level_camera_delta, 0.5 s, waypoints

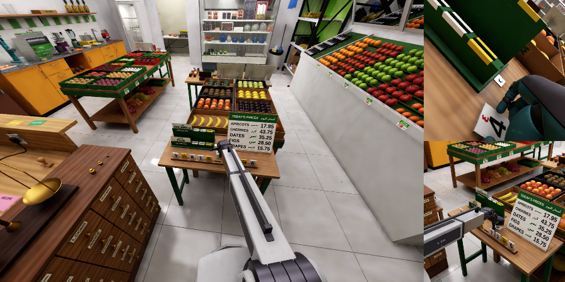R 60 837 753, 1 100 1, -7 -1 100, 16, tips 17 22 105, 17 72 105, 7 33 76, -8 29 69, -17 30 61. Base. Camera 838, 0 68 73, 100 0 0

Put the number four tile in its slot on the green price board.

R498501493499507501485t500503499i501497499m500500500r500500498l501500501 B500500500
